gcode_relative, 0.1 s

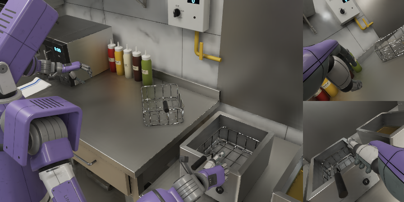R 403 -471 1050, 59 61 -53, 71 -71 -2, 0, tips 64 95 80, 23 68 98, 5 70 104, -12 65 98. L 565 376 1064, 49 -29 -82, -71 42 -57, 37, tips 15 -21 124, 21 -73 126, 4 -72 125, -12 -73 122. Camera -275 -846 1809, 63 57 -53, 65 -76 -5

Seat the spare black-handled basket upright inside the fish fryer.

T1 G91 G1 X-2.9 Y-4.1 Z6.2
T2 G91 G1 X0.0 Y0.0 Z0.0 A0.0 B0.0 C0.0 S36.4
